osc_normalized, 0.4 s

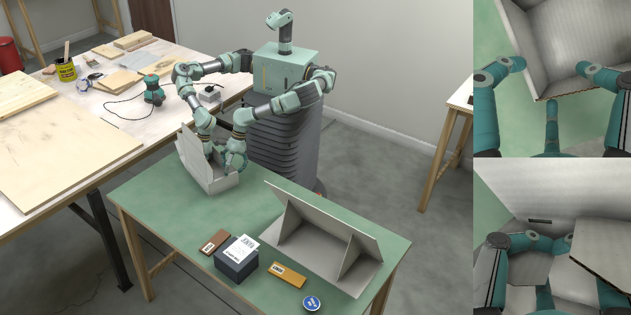R 581 -151 5, 29 -6 -95, -47 86 -20, 4, tips 0 -6 128, 2 5 128, -13 -13 132. L 580 27 75, 36 -9 -93, -28 -96 -2, 70, tips 0 42 144, 41 -21 147, -36 -21 144. Base. Camera 1721 837 1236, -65 -44 -62, -53 85 -4

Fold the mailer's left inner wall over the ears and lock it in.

[0.002, -0.001, -0.001, 0.000, 0.000, 0.000, 0.83, 0.000, 0.000, 0.000, 0.000, 0.000, 0.000, 0.000, 0.000, 0.000, -0.154, -0.018, -0.002, -0.006, -0.004, 0.211, 0.09, 0.000, 0.000, 0.000, -0.024, 0.007, -0.022, 0.000, 0.000, 0.000, 0.000, 0.000, 0.000]
